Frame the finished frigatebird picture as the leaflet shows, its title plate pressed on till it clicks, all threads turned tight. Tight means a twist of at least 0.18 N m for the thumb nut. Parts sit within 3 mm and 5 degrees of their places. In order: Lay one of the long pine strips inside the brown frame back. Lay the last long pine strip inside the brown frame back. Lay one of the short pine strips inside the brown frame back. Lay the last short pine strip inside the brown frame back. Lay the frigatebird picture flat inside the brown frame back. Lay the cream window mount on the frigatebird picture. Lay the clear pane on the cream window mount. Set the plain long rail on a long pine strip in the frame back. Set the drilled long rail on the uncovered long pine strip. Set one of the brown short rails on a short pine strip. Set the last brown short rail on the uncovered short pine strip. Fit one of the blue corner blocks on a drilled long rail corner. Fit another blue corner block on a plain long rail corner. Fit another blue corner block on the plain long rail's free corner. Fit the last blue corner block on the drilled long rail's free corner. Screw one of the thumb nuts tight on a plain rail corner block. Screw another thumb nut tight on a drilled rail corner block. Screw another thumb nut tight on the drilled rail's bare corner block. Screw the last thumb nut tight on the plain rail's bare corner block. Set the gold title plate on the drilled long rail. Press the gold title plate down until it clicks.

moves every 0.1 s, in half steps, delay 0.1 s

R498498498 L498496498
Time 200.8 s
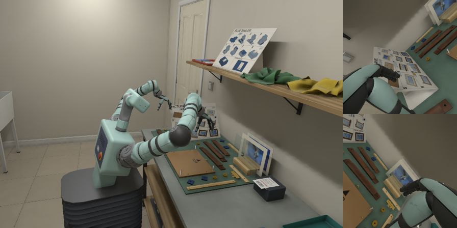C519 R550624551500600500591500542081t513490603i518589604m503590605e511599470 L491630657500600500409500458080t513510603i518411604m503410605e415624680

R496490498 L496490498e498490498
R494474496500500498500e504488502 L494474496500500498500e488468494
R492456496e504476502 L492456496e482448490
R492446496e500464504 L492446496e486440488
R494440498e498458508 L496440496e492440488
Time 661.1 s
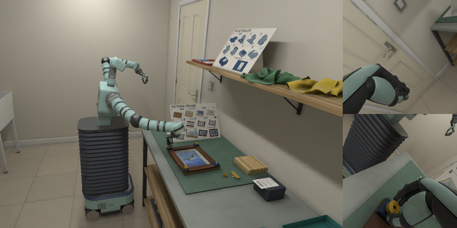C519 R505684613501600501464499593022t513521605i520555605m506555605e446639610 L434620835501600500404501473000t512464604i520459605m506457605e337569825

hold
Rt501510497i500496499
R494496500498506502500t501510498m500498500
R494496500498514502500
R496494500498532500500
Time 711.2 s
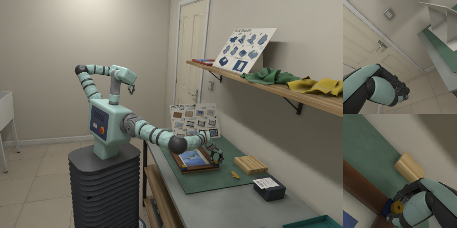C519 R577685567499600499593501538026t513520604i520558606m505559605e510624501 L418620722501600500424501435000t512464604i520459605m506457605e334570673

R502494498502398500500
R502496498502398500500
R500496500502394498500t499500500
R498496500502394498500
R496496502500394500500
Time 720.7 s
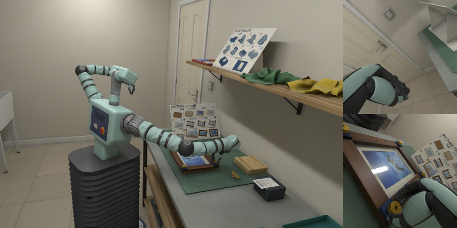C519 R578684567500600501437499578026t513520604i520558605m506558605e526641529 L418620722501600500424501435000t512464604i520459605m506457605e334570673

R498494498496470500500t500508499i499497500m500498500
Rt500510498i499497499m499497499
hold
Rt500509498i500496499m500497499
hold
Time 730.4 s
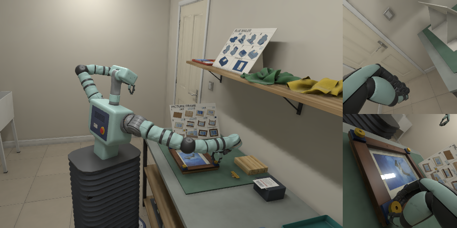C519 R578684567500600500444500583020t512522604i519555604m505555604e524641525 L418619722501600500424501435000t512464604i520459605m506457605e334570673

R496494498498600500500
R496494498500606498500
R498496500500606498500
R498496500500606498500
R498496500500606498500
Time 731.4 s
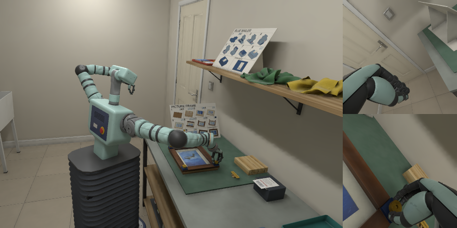C519 R577684567498600500596502530019t512524604i520556605m505556605e512621503 L418620722501600500424501435000t512464604i520459605m506457605e334570673

R498496498498606498500
R498496500498600498500
R498496500498592498500
R498494498498572498500
R498494498498544498500t501506499m500498500
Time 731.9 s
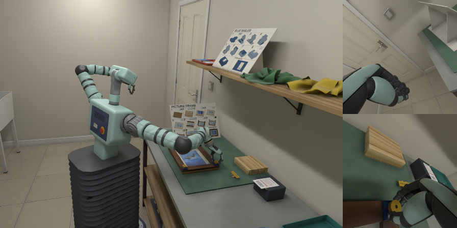C519 R578684567500600500582500442019t513524604i520556605m505555604e521633516 L418620722501600500424501435000t512464604i520459605m506457605e334570673

R498494498500516500500t500503500i500498500m500499500
R496494498500494500500t500501500i500501500m500500499
R496496498500470500500t500499500i500501500m500501500
R498496498500444500500t500499500i500502500m500502500
R498496498500422500500t500498500m500502500
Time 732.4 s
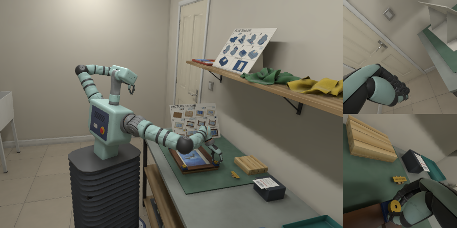C519 R578684567500600500583500445022t513522605i520557605m505556604e519632513 L418619722501600500424501435000t512464604i520459605m506457605e334570673

R498496498500406500500
R498498500500398500500
R496498500500394500500
R498496500502396502500e476460476
R498496500502402500500m500499500
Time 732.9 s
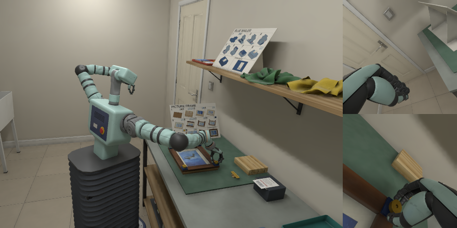C519 R577684566499600498595501532025t513521605i521559605m505559605e511619502 L418620722501600500424501435000t512464604i520459605m506457605e334569673

R500494498502404498500e494542488
R502496496500400500500i500499500e504580502
R500496498502394500500
R498494502502392500500
R496498502502394500500
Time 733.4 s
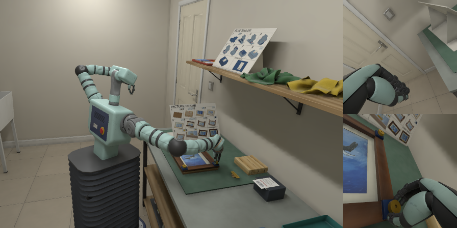C519 R578684566500600500529500596024t513521605i521558605m505558605e514636506 L418619722501600500424501435000t512464604i520459605m506457605e334570673

R494498502500394500500
R494496502498398498500t500499500
R496494500498404498500m500501500
R498494498498422500500t500501500m500500501
R498496498496452500500t500506499i499499500m500499500
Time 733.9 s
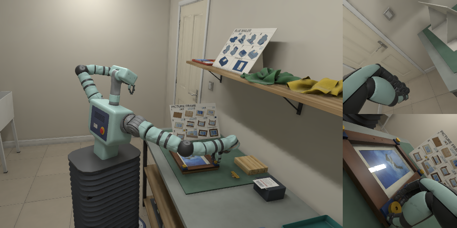C519 R578684567500600502440499580025t513520605i520558605m505558605e526640530 L418620722501600500424501435000t512464604i520459605m506457605e334570673

R498496498496476498500t500510498i499497499m500497499
Rt500511497i499496499m500496498
R496496498m500497499
Rt500509498
Ri500498500
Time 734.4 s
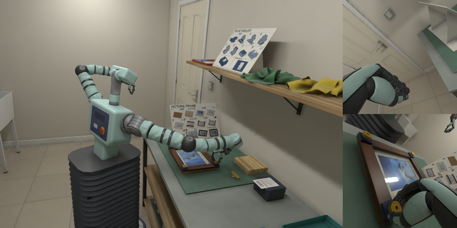C519 R578684566500600501427499569019t514523604i520555604m505556604e527639534 L418619721501600501424501435000t512464604i520459605m506457605e334570673

R496496500498504500500
R496496500498512500500
R496496500498528500500
R496496500498552500500
R496496498498576500500
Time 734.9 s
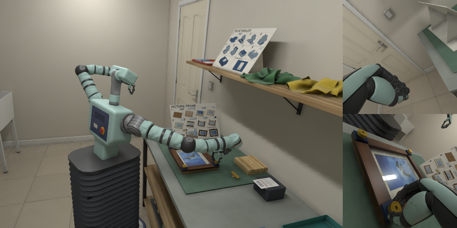C519 R578684567500600500439500579019t513523604i520555605m505555604e525640527 L418620722501600500424501435000t512464604i520459605m506457605e334570673

R496496498500592500500
R496496498500602498500t502510498i500497500m500497500
R498496500500606498500
R498496500500606498500i499496499m500495499
R498496500500606498500
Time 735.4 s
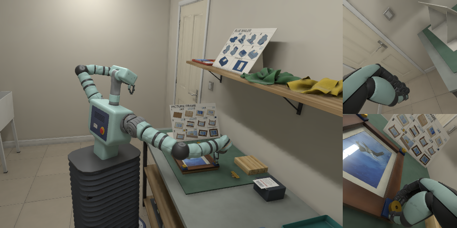C519 R578684566500600499524501597019t513524604i520555605m505556605e512633504 L418619721501600500424501435000t512464604i520459605m506457605e334570673

R498498500502602498500t501507498i499497499m500496499
R496498500502596500500t501506498
R496498500502592500500m500497499
R496498498500596500500
R498496496500604498500t502507498i499496499m500495498
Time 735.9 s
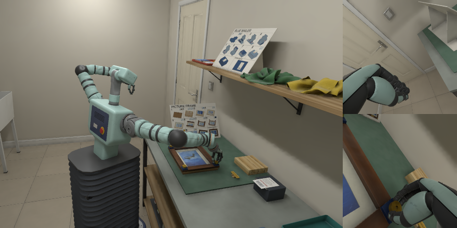C519 R577684567499600500592501539019t513525604i520555605m506557605e512618503 L418620722501600500424501435000t512464604i520459605m506457605e334570673

R498496496500606498500m499494498
R498496498498604498500
R498496498498598498500t500507498
R498496498498584500500
R498496498498556500500
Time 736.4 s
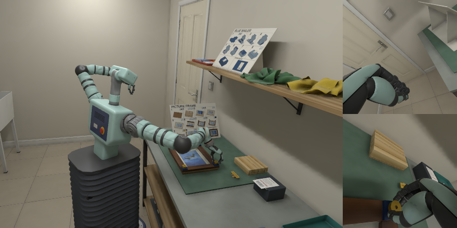C519 R578684567500600500585500448018t515525604i520555605m505556605e521632515 L418620722501600500424501435000t512464604i520459605m506457605e334570673

R498496498498530500500t499506499i500497499m500497499
R496496498500506498500t500502500i500499500m500499500
R496496498500482498500t500499500i500501500m500501500
R498496498500456500500i500502500m500501500
R498496498500434502500t500498500i500502500m500502500
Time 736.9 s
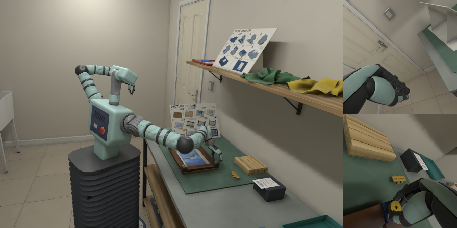C519 R578684567500600500580500440021t515523604i520556605m505557605e520632515 L418620722501600500424501435000t512464604i520459605m506457605e334570673

R498496498500414500500
R498496498500400500500m500501500
R498496500502394500500
R498496500502394500500
R498496500502398500500t500499500
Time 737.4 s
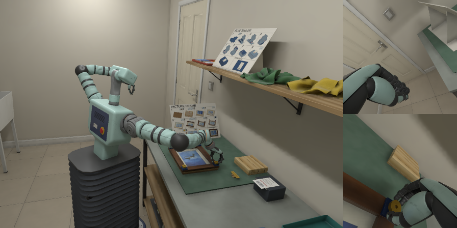C519 R577684566499600499598501522024t515522604i520558605m505558605e512619503 L418619722501600500424501435000t512464604i520459605m506457605e334570673

R500494500502404500500t499499500
R502494500502406498500
R500494498502402498500t499499500
R498496498502398500500t499499500i500501500
R498498500502396500500
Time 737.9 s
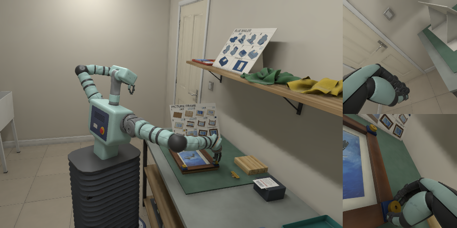C519 R578684566500600499542501591025t514521604i520558605m505558605e513631504 L418620722501600500424501435000t512464604i520459605m506457605e334570673

R498498502500394500500t499499500m501501500
R496496504500394500500
R496494504498400498500t499499500
R496494500498408498500t499501500i500499500m500499500
R496494498498430500500m499500500
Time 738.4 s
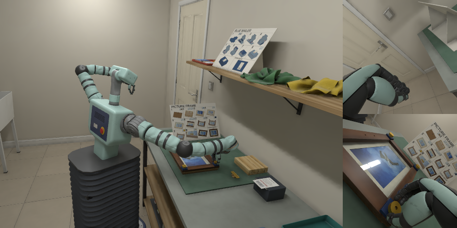C519 R578684567500600501449499586027t513520604i520559605m506559605e525640527 L418620722501600500424501435000t512464604i520459605m506457605e334570673

R498494498496458500500t500505499i500497499m500498499
R498494498496486498500t500509498i499496499m500496499
R498496498496508498500t500510498i499496499
R498496498498534500500
R496496500500558500500i500497500m500498500
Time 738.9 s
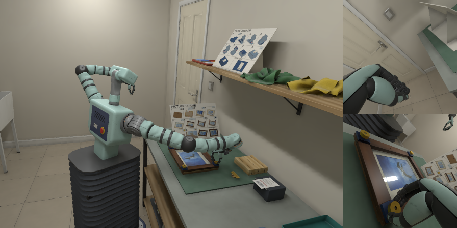C519 R578684566500600500433500574020t513523604i519556605m505556604e526640529 L418619722501600500424501435000t512464604i520459605m506457605e334570673

R496496500500580500500t501508498m500497499
R496496500500596500500
R498496500500604498500t502509498i500497499m500496499
R498496500500606498500
R498496500500606498500
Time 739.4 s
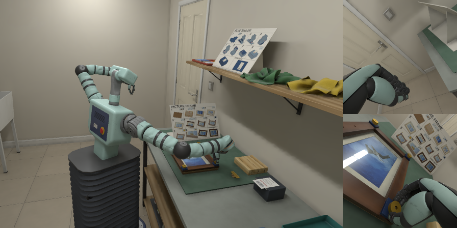C519 R578684566500600499511501599019t512524604i520555605m506556604e514634506 L418619721501600500424501435000t512464604i520459605m506457605e334570673

R498496500500604498500
R496496500502598500500
R496496500502592500500
R496496500502590500500
R498496500500596498500
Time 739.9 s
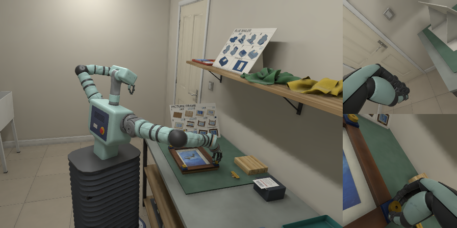C519 R577684567499600499586502551019t512524604i520555605m506556605e511616503 L418620722501600500424501435000t512464604i520459605m506457605e334570673

R498496498500604498500
R500496498500608498500
R500496500498604498500
R498494500496596498500
R498494498496580500500
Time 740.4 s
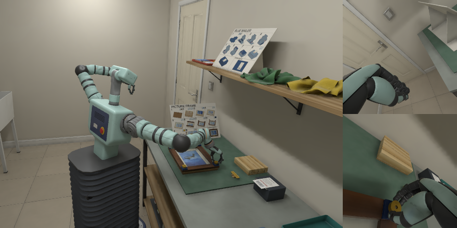C519 R578684567500600501591501459019t513525604i520555605m506557605e519630513 L418620722501600500424501435000t512464604i520459605m506457605e334570673

R498496498498552500500
R498494498498526500500
R498494498498510500500
hold
hold
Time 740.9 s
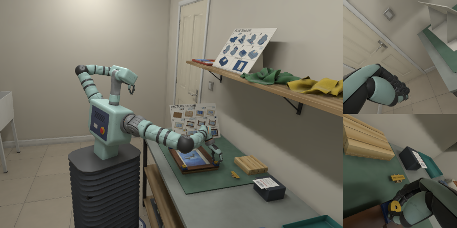C519 R578684567500600500572500431019t514524604i520555605m506556605e522633518 L418619722501600500424501435000t512464604i520459605m506457605e334570673

R498496498500492500500t502506498
R498496498500480500500t501503500i500499500m500498500
R498494498500458500500t499500500i500501500m500501500
R498496500500436500500t499499500m500502500
R496498498500416500500t499499500i500502500m500503500
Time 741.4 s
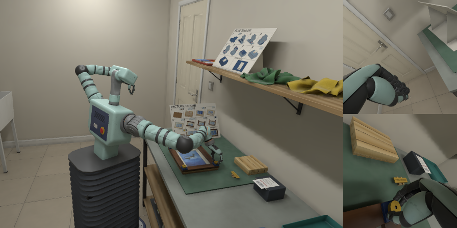C519 R578684567500600500586500450021t515523605i520556605m506557605e519630512 L418620722501600500424501435000t512464604i520459605m506457605e334570673

R496496498502402500500t499499500i500502500
R498496500502394500500m500501500
R498496500500394500500
R498496500500402500500t499499500
R500496500502408500500t499498500e492496492
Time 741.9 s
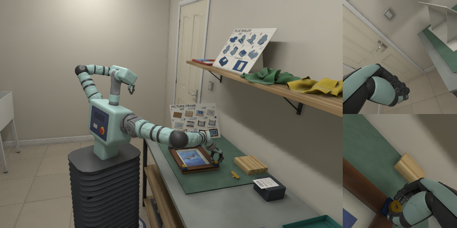C519 R577684566499600499592501539024t514522604i520558605m506559605e511616503 L418619721501600500424501435000t512464604i520459605m506457605e334570673

R502496498502408500500e496562486
R502496496502402500500
R498498496502396500500
R496496502502394500500i500501500
R496496504500394500500
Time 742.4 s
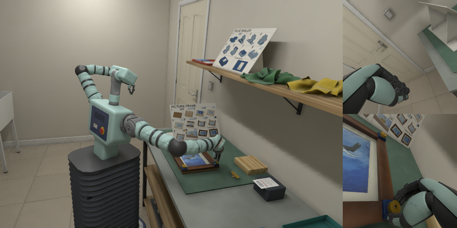C519 R578684566500600500526500597026t513520604i520558605m506559605e514636507 L418619721501600500424501435000t512464604i520459605m506457605e334570673

R496496504500392500500
R496496502498398500500
R498496500498406498500t500501500
R498494500498428498500t500501500i500496500m500496500
R498494498496456498500
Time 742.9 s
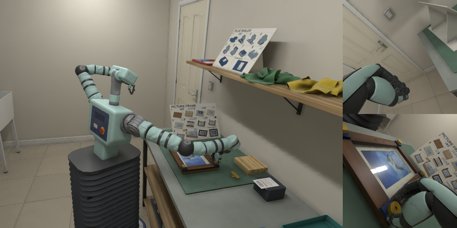C519 R578684567500600502438498579026t513520605i520559605m506559605e526640530 L418620722501600500424501435000t512464604i520459605m506457605e334570673

hold
R496494498496506500500t500506499i499500500
R496496498498532500500t500510498i499499500m500498499
R498496498500556500500t500511498i499498500m500497499
R498496498500578500500
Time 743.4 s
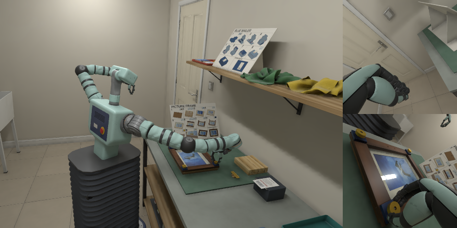C519 R578684567500600500441500581021t512522604i520556605m506555605e524640526 L418620722501600500424501435000t512464604i520459605m506457605e334570673

R496496500500596500500t503510498i500497499m499496499
R496496500500604498500i500496499m499496499
R496496500500606498500e451454417
R496496500500606498500
R496496500502606498500t504509498i499495499
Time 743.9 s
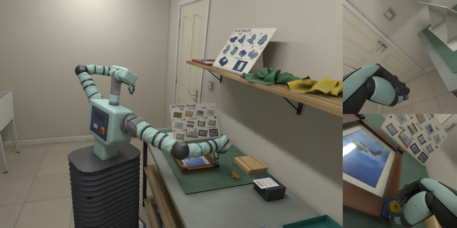C519 R578684566500600498528502596018t511524604i520556605m505554605e512631503 L418619721501600500424501435000t512464604i520459605m506457605e334570673

R496496502502602498500
R494498504502594500500t503507498i499496499
R494498502502592500500t503505499i499497499m501498499
R496496502502600498500t504504499i499498499m501499499
R496496502502606498500i499497499m500498499
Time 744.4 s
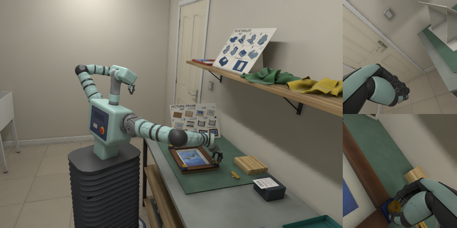C519 R578684566499600499593502536018t511524604i520556605m505555605e512618503 L418620722501600500424501435000t512464604i520459605m506457605e334570673

R498496502500606498500t504507498i499495499m500496499
R498496502498602498500t504509498
R498494502498596498500m500495499
R498494502498582498500
R498494502498554498500t505509498
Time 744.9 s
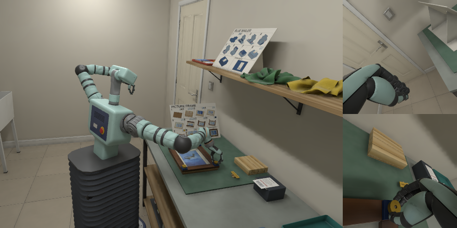C519 R578684566499600501584501446019t511524604i520556605m505555605e521632516 L418620722501600500424501435000t512464604i520459605m506457605e334570673

R498494500498524498500t503506499i500497499m500497499
R498494500500500498500t501501500i500499500m500499500
R498496500500480500500t501499500i500501500m500501500
R498496500500454500500t501499500i500502500m500501500
R498496500500430500500t501498500i500503500m500502500
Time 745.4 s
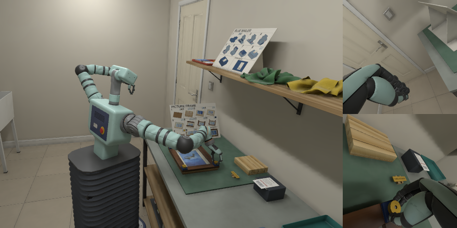C519 R578684567500600500581500442021t511522604i520557605m505556606e520631514 L418619722501600500424501435000t512464604i520459605m506457605e334570673

R498496498500410500500t500497500i500503500m500503500
R498496498500400500500t501495500i500505500m500506499
R498496500500396500500i500503500
R498498500502396502500m500503500
R498498498502402502500t501498500
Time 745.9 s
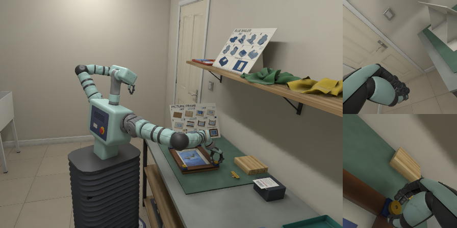C519 R577684567499600499596501526031t512518604i520562605m506562605e512618503 L418619722501600500424501435000t512464604i520459605m506457605e334570673

R500496498502406498500e492516488 Le502500500
R502494498502404498500e496574490
R500496496502400500500
R498496498502394500500
R498498502500392500500
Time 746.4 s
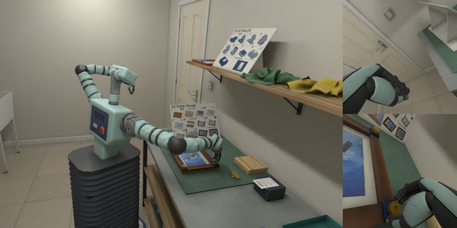C519 R578684566500600500537500593033t512517604i520562605m506562606e513634504 L418619722501600500424501435000t512464604i520459605m506457605e334569673

R498498504500394500500
R496496502498396500500
R496494500498402500500
R498494500498412498500
R498494500496438498500
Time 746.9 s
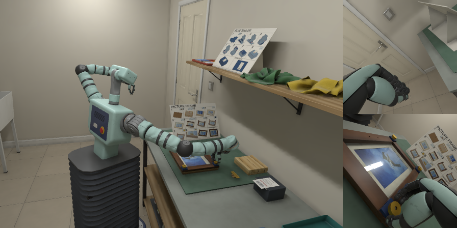C519 R578684567500600502445498584033t512516604i520562605m506562606e525640529 L418620722501600500424501435000t512464604i520459605m506457605e334569673

R498494498496466500500
R496496496496486500500
hold
R498496498
hold
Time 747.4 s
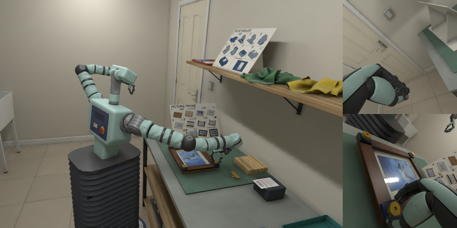C519 R578684567500600500427500569033t512516604i520562605m506562606e527639534 L418619722501600500424501435000t512464604i520459605m506457605e334569673

hold
R498498500
R498500500
hold
hold
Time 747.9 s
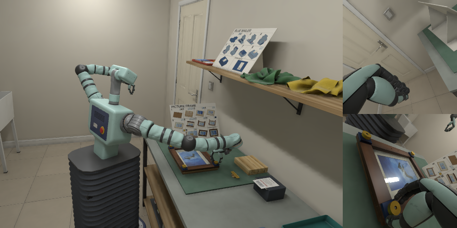C519 R578685567500600500428500569033t512516604i520562605m506562606e527639535 L418620722501600500424501435000t512464604i520459605m506457605e334569673

hold
Rt500506500i500495500m500494500
Rt500510500m500489500
Rt500505500i500495500m500494500
Ri500495500m500494500
Rt500499500i500495500m500499499
